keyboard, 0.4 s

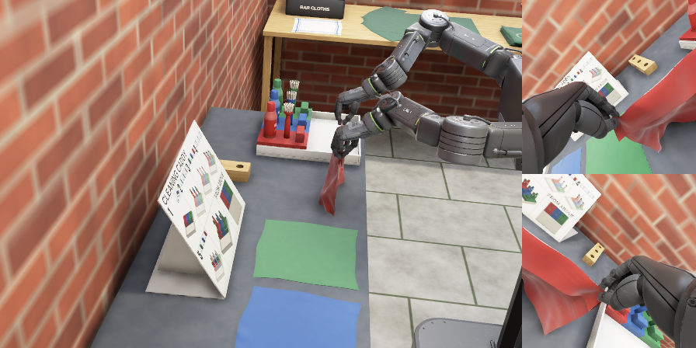R 281 787 1706, -19 98 2, -97 -19 13, 0, tips 15 31 104, 22 43 105, 5 41 105, -8 36 47, -18 36 43. L 251 787 1486, -19 98 2, 97 19 -12, 0, tips 13 -32 103, 20 -42 105, 4 -39 103, -8 -36 47, -18 -35 43. Base. Camera 996, 2 50 87, 100 -4 0

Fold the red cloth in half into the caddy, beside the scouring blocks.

R> d18 r44 s10 i1 j3 L> d19 r43 s9 j2
